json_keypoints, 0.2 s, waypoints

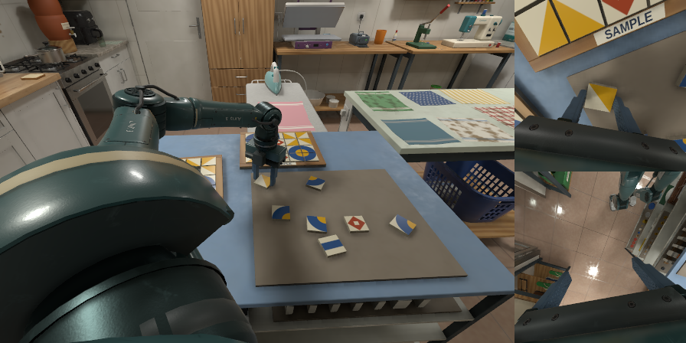R 300 -375 1241, 0 0 -100, 0 100 0, 110. L 424 524 937, -1 0 -100, 40 -92 -1, 49. Base. Head 55 38. Camera 79 71 1407, 45 65 -61, 82 -57 0
{"right": {"points": [299.5, -375.4, 1361.0, 299.6, -440.5, 1241.0, 299.4, -310.5, 1240.9]}, "left": {"points": [425.7, 523.8, 1056.9, 437.9, 492.6, 936.5, 410.2, 556.0, 937.2]}, "base": [0.0, 0.0, 0.000], "head": [0.959, 0.662]}

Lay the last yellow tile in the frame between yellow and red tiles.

{"left": {"points": [425.6, 523.8, 1057.6, 436.0, 497.6, 937.4, 412.0, 551.0, 937.9]}, "base": [0.0, 0.1, 0.000], "head": [0.941, 0.664]}
